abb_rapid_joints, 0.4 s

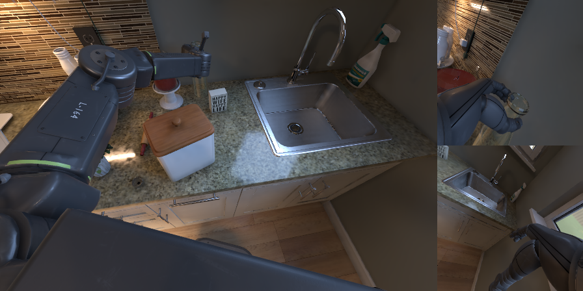R joints 64 133 -69 91 -48 63 136, 216 -645 301, 0 0 -100, 100 0 0, 81, tips 13 -11 103, 20 89 104, 5 90 105, -9 34 56, -18 33 50. L joints 92 21 -119 54 -155 56 3, 804 264 229, 93 -12 -34, -13 -99 0, 36, tips 12 -17 104, 20 -66 105, 5 -66 105, -8 -34 52, -17 -33 48. Torso joints 825. Base. Head 13 55. Camera 123 14 574, 55 13 -82, 22 -97 0
T_ROB_R: MoveAbsJ [64.2,132.7,-69.2,91.1,-47.9,62.7,135.7], vmax, fine, tool0;
T_ROB_R: g_MoveTo 80.6;
T_ROB_R: Set_thumb [12.6,-10.6,103.2];
T_ROB_R: Set_index [19.9,88.9,104.3];
T_ROB_R: Set_middle [5.2,89.6,105.3];
T_ROB_R: Set_ring [-8.6,33.8,55.7];
T_ROB_R: Set_little [-17.6,33.2,50.2];
T_ROB_L: MoveAbsJ [92.5,21.3,-119.0,53.8,-155.2,56.4,2.5], vmax, fine, tool0;
T_ROB_L: g_MoveTo 36.3;
T_ROB_L: Set_thumb [12.4,-17.4,104.3];
T_ROB_L: Set_index [19.7,-66.4,105.1];
T_ROB_L: Set_middle [4.8,-66.1,104.7];
T_ROB_L: Set_ring [-7.9,-33.5,52.1];
T_ROB_L: Set_little [-17.3,-32.9,47.7];
Set_torso [824.9];
Set_base [0.0,0.0,0.0];
Set_head [12.9,55.4];

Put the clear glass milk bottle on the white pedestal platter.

T_ROB_R: MoveAbsJ [64.4,132.8,-69.3,91.0,-47.9,62.8,135.6], vmax, fine, tool0;
T_ROB_R: Set_thumb [12.5,-10.3,103.3];
T_ROB_R: Set_middle [4.8,89.6,105.3];
T_ROB_R: Set_ring [-8.7,33.9,55.9];
T_ROB_R: Set_little [-17.7,32.7,50.4];
T_ROB_L: MoveAbsJ [95.0,22.4,-118.4,56.0,-153.8,57.5,0.4], vmax, fine, tool0;
T_ROB_L: g_MoveTo 21.1;
T_ROB_L: Set_thumb [14.8,-37.3,99.5];
T_ROB_L: Set_index [18.8,-54.7,104.1];
T_ROB_L: Set_middle [4.5,-55.5,102.7];
T_ROB_L: Set_ring [-7.9,-33.6,49.5];
T_ROB_L: Set_little [-17.3,-32.9,45.7];
Set_base [-0.1,-0.1,0.0];
